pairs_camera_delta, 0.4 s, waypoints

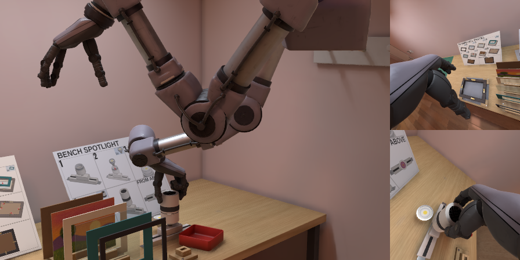R -79 208 1586, 1 98 17, 79 -11 60, 54, tips 15 12 124, 24 82 125, 5 80 126, -11 40 66, -27 38 59. L -255 -105 1099, 1 98 18, 99 2 -13, 96, tips 15 12 123, 26 -105 124, 5 -106 125, -16 -106 122, -40 -102 103. Base. Camera 632, -1 -98 -19

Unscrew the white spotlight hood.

R: position x=+0 y=+0 z=+0 rotation rx=-0.1 ry=-47.5 rz=-8.3 grip=-18 thumb thumb_x=+3 thumb_y=+33 thumb_z=-7 index index_x=-1 index_y=-18 index_z=-2 middle middle_x=+0 middle_y=-18 middle_z=-5 ring ring_x=+0 ring_y=+0 ring_z=-5 little little_x=+0 little_y=+0 little_z=-3 | L: position x=+0 y=+0 z=+0 rotation rx=+0.0 ry=+0.0 rz=+0.1 | base forward=+0 left=+0 turn_left=+0.0
